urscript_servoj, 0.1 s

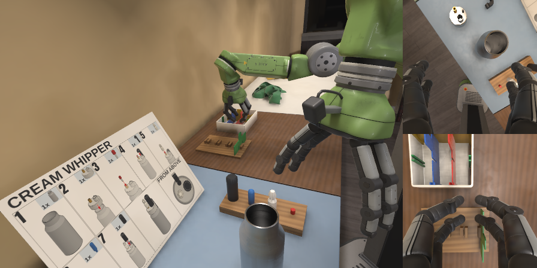R joints 35 -16 84 30 115 129 -36, 374 -495 110, -25 -20 -95, -66 75 1, 16, tips 19 -16 146, 18 16 146, -18 16 147, -18 -16 146. L joints -11 5 59 70 100 165 -152, 570 126 259, 26 3 -97, 10 -99 0, 126, tips 18 74 147, 18 -74 147, -18 -74 147, -18 74 147. Torso joints 804. Base. Camera 812 325 506, -27 -85 -45, -93 36 -11
servoj([0.6058, -0.2776, 1.4719, 0.5241, 2.0042, 2.2587, -0.6343]) # right
rq_move(222) # right
set_thumb([0.019, -0.016, 0.146]) # right
set_index([0.018, 0.016, 0.146]) # right
set_middle([-0.018, 0.016, 0.147]) # right
set_ring([-0.018, -0.016, 0.146]) # right
servoj([-0.1841, 0.0878, 1.0216, 1.2131, 1.7405, 2.8820, -2.6511]) # left
rq_move(0) # left
set_thumb([0.018, 0.074, 0.147]) # left
set_index([0.018, -0.074, 0.147]) # left
set_middle([-0.018, -0.074, 0.147]) # left
set_ring([-0.018, 0.074, 0.147]) # left
set_torso([0.804])
set_base([0.000, 0.000, 0.0000])

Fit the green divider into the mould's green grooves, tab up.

servoj([0.4738, -0.2811, 1.4532, 0.5644, 1.9616, 2.3556, -0.5650]) # right
set_thumb([0.019, -0.017, 0.147]) # right
set_index([0.018, 0.016, 0.147]) # right
set_middle([-0.018, 0.016, 0.146]) # right
servoj([-0.1840, 0.0820, 1.0446, 1.1964, 1.7405, 2.8827, -2.6516]) # left
set_torso([0.801])
set_base([0.000, 0.000, 0.0002])
